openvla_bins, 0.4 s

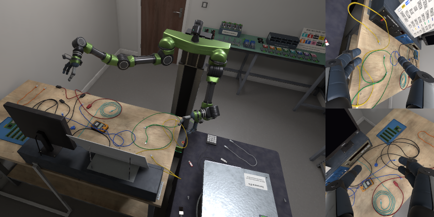R -658 -228 1305, -55 80 23, -57 -57 59, 84, tips 0 -51 145, 12 50 147, -12 50 147. L 154 137 1318, -69 71 12, -69 -61 -39, 84, tips 0 51 145, 12 -50 147, -12 -50 147. Base. Camera 2107, 8 -70 -70

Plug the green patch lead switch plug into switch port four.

130 130 130 128 128 128 169 128 128 128 128 128 128 128 128 128 126 127 127 128 128 128 170 128 128 128 128 128 128 128 128 128 128 128 128
